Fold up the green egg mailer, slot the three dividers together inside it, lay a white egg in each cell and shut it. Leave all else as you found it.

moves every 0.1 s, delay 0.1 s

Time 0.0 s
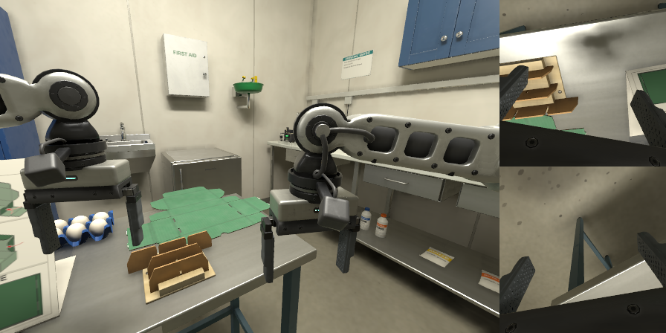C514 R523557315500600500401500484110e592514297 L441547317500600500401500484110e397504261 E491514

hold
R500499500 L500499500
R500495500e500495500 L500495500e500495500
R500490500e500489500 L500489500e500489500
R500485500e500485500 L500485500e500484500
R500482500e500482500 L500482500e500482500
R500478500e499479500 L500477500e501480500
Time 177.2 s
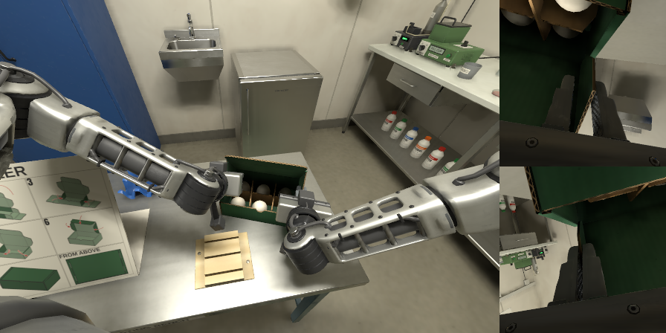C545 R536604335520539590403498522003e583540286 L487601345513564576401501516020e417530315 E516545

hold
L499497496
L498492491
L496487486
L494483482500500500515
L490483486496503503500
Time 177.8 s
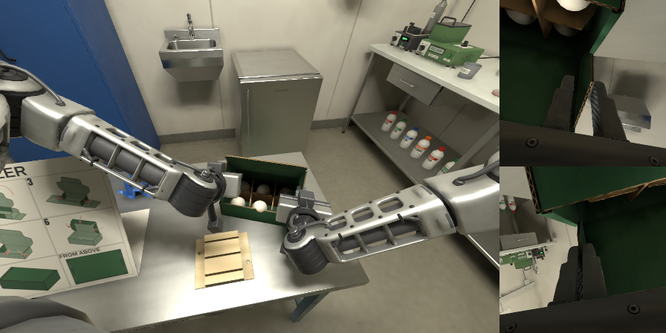C545 R536604335520539590403498522003e583540286 L486597341513564576401501516020e416529314 E516545

L485485495492506507500
L482486502490508510500e472482482
L482487504489510510500e472486479
L484487505488511510500e478487481
R500501500 L487486505489511510525e487484486
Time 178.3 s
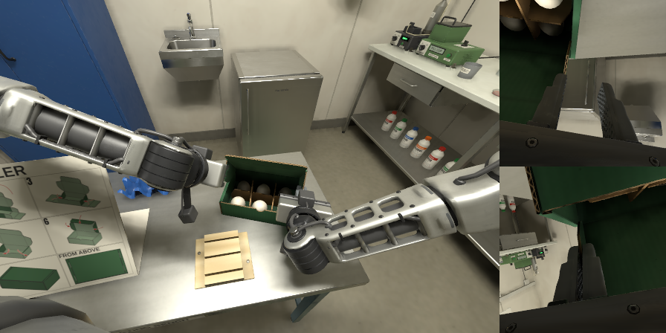C545 R536604335520539590403498522003e583540286 L477588339513577562405491531035e401519304 E516545

L491485505490511510500
L494485505490512510500
L498485506490513509500
L502484506491514508500
L504483505492515508500
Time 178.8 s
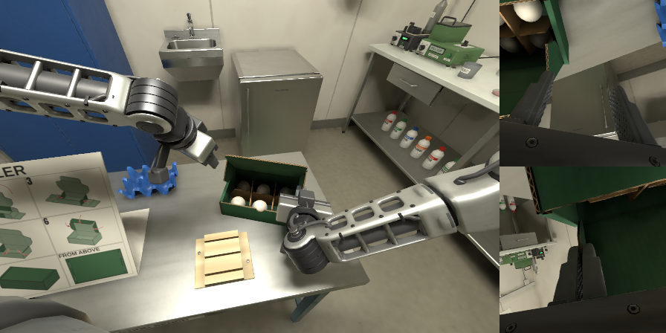C545 R536604335520539590403498522003e583540286 L473579342510590543418483554060e400511302 E516545

L505484505492515509500
L507485505492515508500
L509485505492515507516
L510487504493516507500
L513489502493516506500
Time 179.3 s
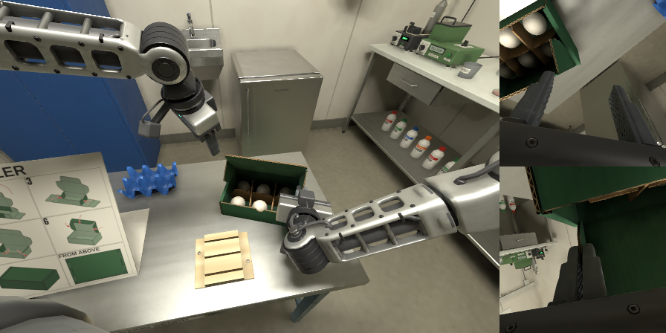C545 R536604335520539590403498522003e583540286 L477570344507596527440483578076e408506306 E516545

L515492501493516506500
L517493501493516505500
L520494501493516504500e525493511
L522496500493517504500
L524499501493517504500
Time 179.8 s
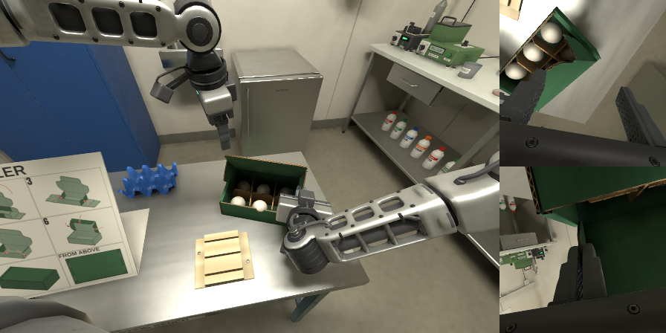C545 R536604335520539590403498522003e583540286 L487566345503599512468490594076e421503312 E516545

L525502502493517503500
L526505504493517502500
L528508506493516501500
L529512507494516501500
L528514507494515501500
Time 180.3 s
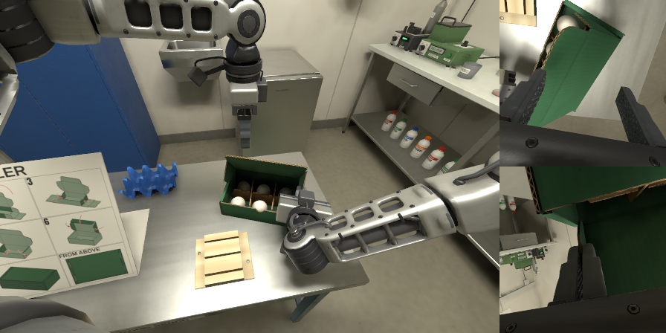C545 R536604335520539590403498522003e583540286 L501569347500600497500503600076e439507318 E516545

L523514504495512501500
L517514500496509500500e522508503
L509513494498506500500
L502512490499503500500
L498512488
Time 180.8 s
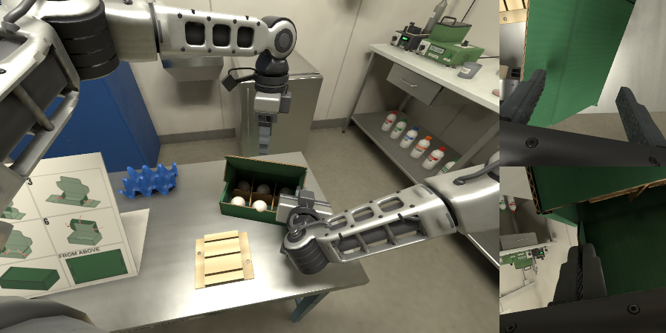C545 R536604335520539590403498522003e583540286 L511576346497599490519511598076e448512320 E516545

L498512488
L498514489
L498516491
L499518494
L499520497
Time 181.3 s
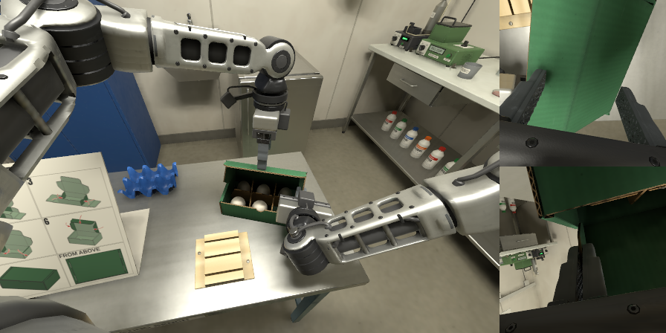C545 R536605335520540590403498522003e583540286 L510582341497599489519511598076e446514321 E516545

L500521501
L500521504
L501521506e504508501
L501520506e505507501
L500519505500500500500e504509501
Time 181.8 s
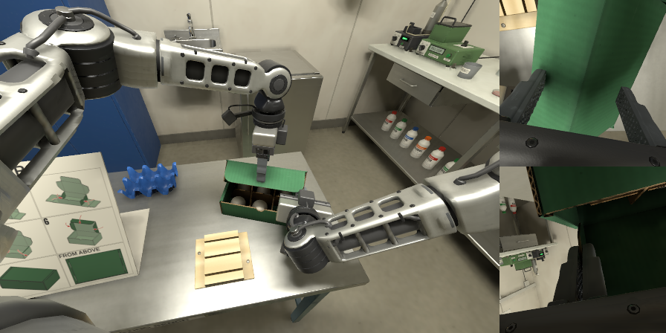C545 R536604335520540589403498522003e583540285 L510592341497599488519512597076e447519321 E516545

L500519504499500501500e506511501
L500515504497500501500e508510501
R500499500500500500510 L500512502496500501500
L500507502
L500503502500500500500
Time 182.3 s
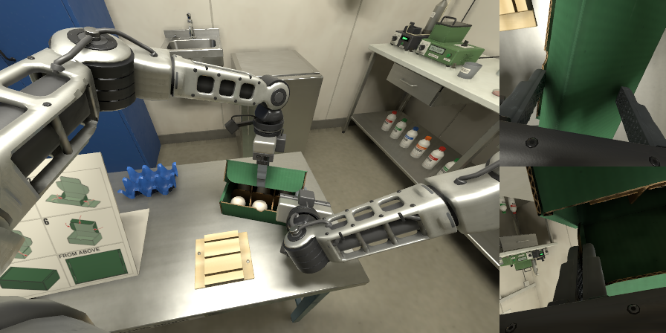C545 R536604336520540589403498522013e583540285 L510599342496598483519517597076e450523322 E516545

hold
R499500499
R498497491
R496492482
R496490477
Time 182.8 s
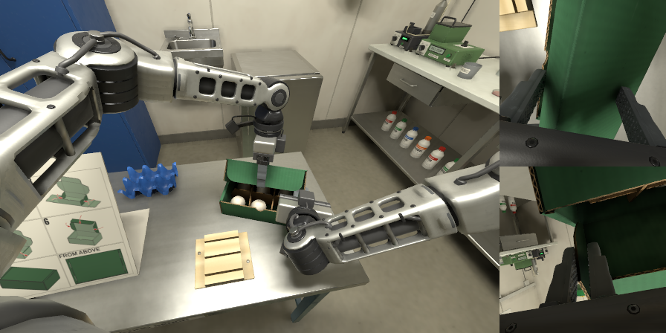C545 R535603333520540589403498522013e584540285 L510599343496598482519518596076e451524322 E516545

R496491477
R497494484
hold
hold
hold
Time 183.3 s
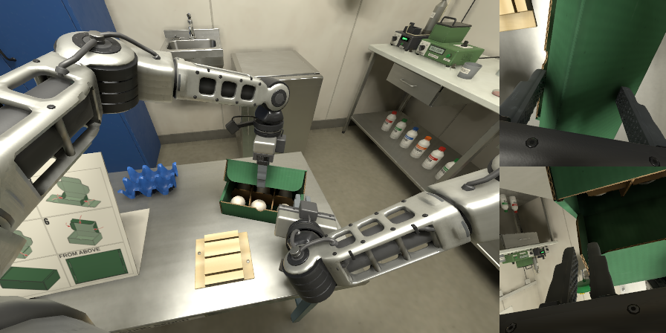C545 R534599325520540589403498522013e584540285 L510599343496598482519518596076e451524322 E516545

hold
hold
R500501500
hold
R500501500
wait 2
R504496496500500500537 L499504500504500500497
R508493491e507494498 L499507499507500499500
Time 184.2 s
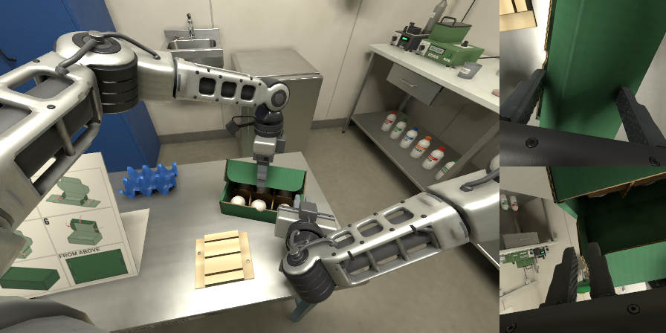C545 R534600324520540589403498522014e584540285 L510599343496598483519517597076e451524322 E516545

R510491489e507491498 L498510498510500498500
R509491489 L498513496512500498497
R509491490 L498515495512500498500
R509491490 L498516494511500498497
R510491490 L498517493509500498500
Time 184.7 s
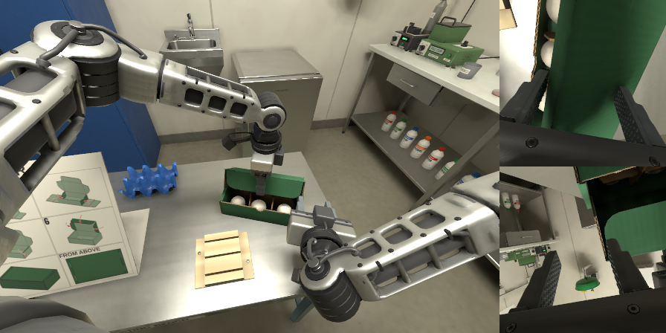C545 R540594318520540589403498522050e590536283 L510605341501600508520492598069e445521322 E516545

R509492489 L498517493506500499500
R509492489 L498516494504500499500
R509492491e506492497 L498514494503500499500
R506495495 L498510496501500500500
hold
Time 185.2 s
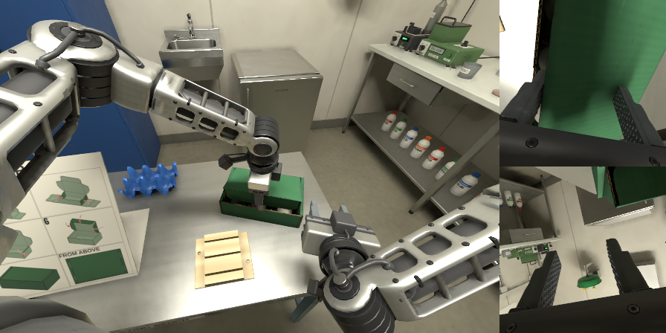C545 R544590313520540589403498522050e593533281 L509609338504598519519481596069e444521322 E516545

hold
hold
L499504497497500501505
L499502497496500501500
L499500499495500501500
L499499499
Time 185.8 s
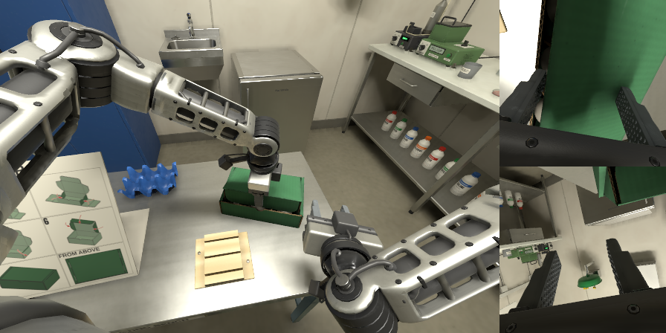C545 R544590312520540589403498522050e594533281 L509609338503599516520484597075e444521322 E516545

L499499499497500501500
L499500499
hold
hold
L499501498499500500506
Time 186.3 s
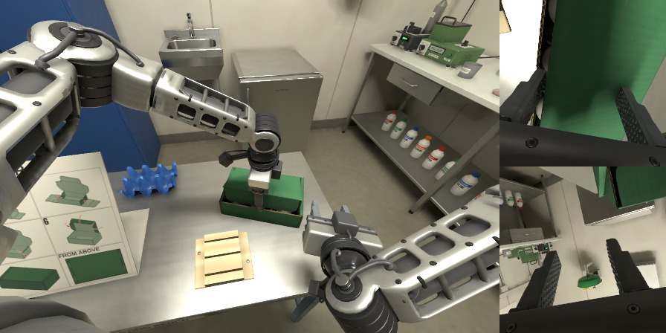C545 R544590312520540589403498522050e594533281 L509609338502599514520486597075e444521322 E516545

L499502497e502498500
L499502497499500501506
L498503495498500501500
L498504494497500501500
L498506493497500501500
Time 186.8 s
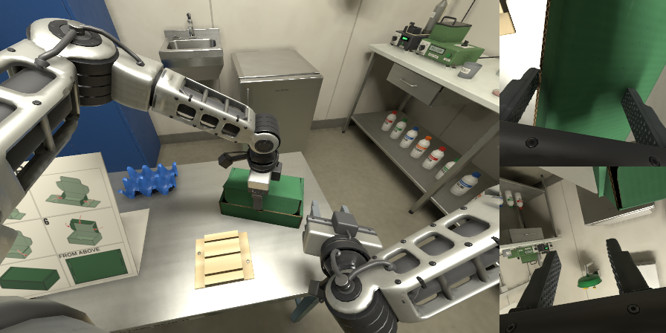C545 R544590312520540589403498522050e593533281 L509609336502599512520488597088e444521322 E516545

L498508494497500501500
L499508495495500501500
L499508495494500501500
L499509495494500501500
L499509496494500501500
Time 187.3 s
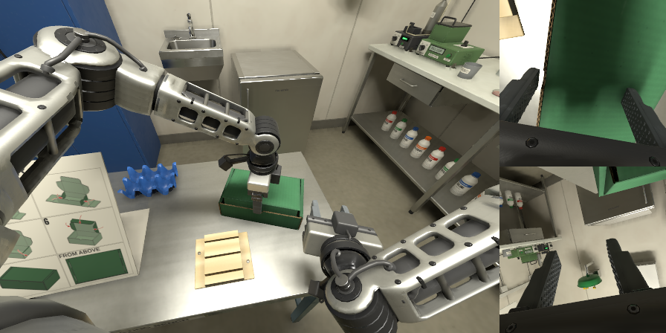C545 R544590312520540589403498522050e594533281 L509611335501600507520493598089e445523322 E516545

L499510496494500501500
L499508496495500501500
L499506496
L499505496497500501500
hold
hold
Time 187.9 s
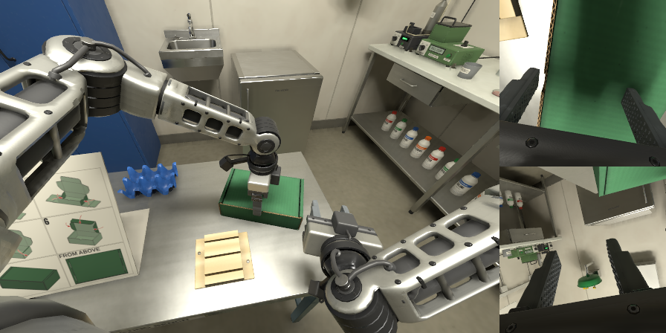C545 R544590312520540589403498522050e594533281 L508613334500600502520498598089e445525322 E516545

L499496497
L498486498
L494475500
L489471499e486480497
L481469497
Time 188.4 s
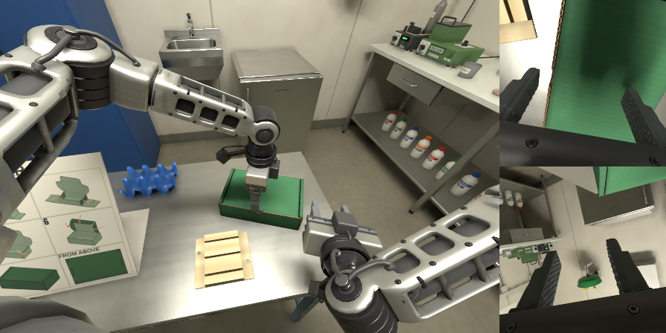C545 R544590312520540589403498522050e594533281 L506604333500600500520500598088e441520321 E516545

L475467495
L473466494
L473468495
L478474496500500501500
L485481497
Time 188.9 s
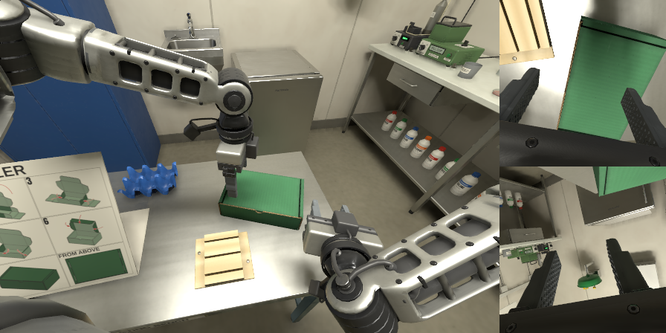C545 R544590312520540589403498522050e594533281 L492587331500600500520500598088e425511316 E516545

L492490498
hold
hold
hold
hold
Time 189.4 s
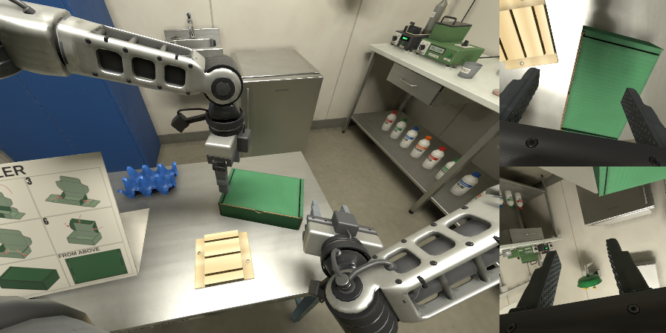C545 R544590312520540589403498522050e594533281 L490584330499600500520500598088e423509315 E516545

hold
hold
hold
hold
hold
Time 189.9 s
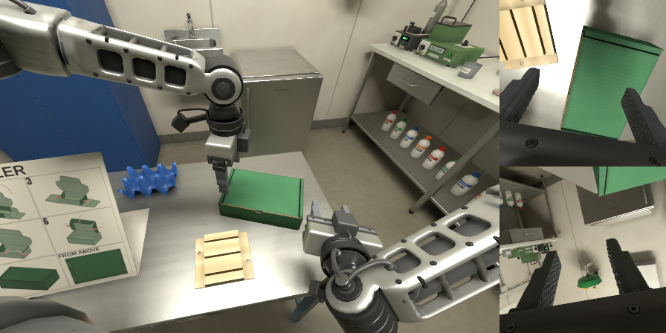C545 R544590312520540589403498522050e594533281 L490584330499600500520500598088e423510315 E516545

done
